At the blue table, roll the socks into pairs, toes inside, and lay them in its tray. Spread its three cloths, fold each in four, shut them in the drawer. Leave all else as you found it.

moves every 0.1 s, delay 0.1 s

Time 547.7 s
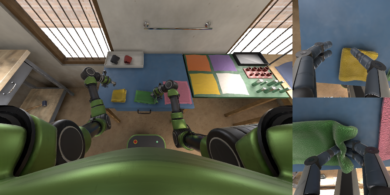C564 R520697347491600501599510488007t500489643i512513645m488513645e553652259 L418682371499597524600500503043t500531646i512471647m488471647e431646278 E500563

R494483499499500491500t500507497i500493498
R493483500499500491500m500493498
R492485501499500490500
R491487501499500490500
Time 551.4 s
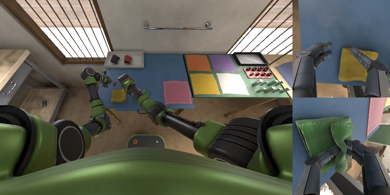C563 R489695355570571491570429491005t500491642i512513646m488513646e517634292 L420684375499597524600500503043t500531646i512471647m488471647e433648281 E500563

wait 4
R502500499
hold
hold
hold
R502498499
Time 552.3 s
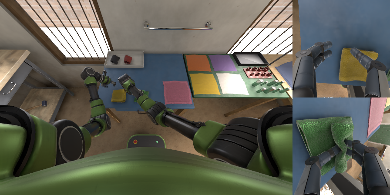C563 R489696355570571491570429490005t500491642i512513646m488513646e517634292 L420684375499597524600500503043t500531646i512471647m488471647e433648281 E500563

R503497499t500503499i500495498m500495498
R503497499t500495502i500500499m500500499
R503497499t500490503i500505500m500505500
R503497499t500488503i500507501m500507501
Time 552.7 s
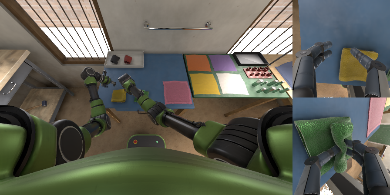C563 R490695355570571491570429490009t500488644i512514646m488514646e518634292 L420684375499597524600500503043t500531646i512471647m488471647e433648281 E500563

R504496499t500490502i500506501
R504496499t500492501i500506501m500506501
R504496499t500496500m500504500
R503497498t500496500i500505500m500505500
